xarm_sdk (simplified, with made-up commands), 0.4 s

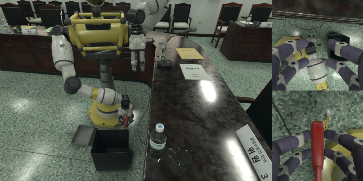R 353 189 162, -8 0 -100, -23 -97 2, 30, tips 29 -27 234, 29 28 233, -29 28 234, -29 -27 234. L 460 309 883, 1 7 -100, 98 -18 0, 50, tips 30 38 235, 29 -38 234, -29 -38 235, -29 38 235. Camera 1411 183 1359, -80 9 -59, 11 99 1
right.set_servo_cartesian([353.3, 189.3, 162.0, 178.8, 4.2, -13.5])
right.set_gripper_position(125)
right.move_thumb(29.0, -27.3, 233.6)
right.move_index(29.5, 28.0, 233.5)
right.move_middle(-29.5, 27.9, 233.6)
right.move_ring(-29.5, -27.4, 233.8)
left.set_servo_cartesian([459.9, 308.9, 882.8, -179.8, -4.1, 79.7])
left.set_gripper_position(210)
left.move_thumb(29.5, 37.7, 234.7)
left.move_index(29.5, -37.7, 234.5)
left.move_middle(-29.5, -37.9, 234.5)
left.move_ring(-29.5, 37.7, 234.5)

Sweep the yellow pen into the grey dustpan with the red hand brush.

right.set_servo_cartesian([352.5, 192.8, 122.2, 180.3, 3.9, -13.7])
right.set_gripper_position(62)
right.move_thumb(29.0, -10.4, 227.0)
right.move_index(29.5, 2.2, 223.7)
right.move_middle(-29.5, 1.9, 223.1)
right.move_ring(-29.5, -1.4, 223.3)
left.set_servo_cartesian([459.9, 308.8, 882.6, -179.8, -4.1, 79.7])
left.set_gripper_position(211)
left.move_thumb(29.5, 38.2, 234.6)
left.move_index(29.5, -37.9, 234.5)
left.move_middle(-29.5, -38.0, 234.5)
left.move_ring(-29.5, 38.5, 234.4)
